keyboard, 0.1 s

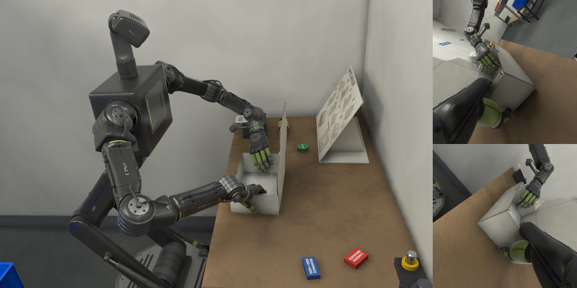R 42 864 1072, 36 93 0, 18 -7 98, 6, tips 14 50 123, 21 70 125, 4 70 125, -12 70 122, -27 70 109. L 96 857 1338, 30 92 -25, 27 17 95, 16, tips 15 -35 122, 21 -66 125, 4 -66 124, -12 -66 121, -28 -66 109. Base. Camera 884, -5 48 88, 99 11 0

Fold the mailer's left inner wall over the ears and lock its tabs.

R> x6 L> d1 f1 w1 i1 x16 thumb 0 -1 0 index 0 2 -1 middle 0 2 0 ring 0 1 0 little 0 1 0
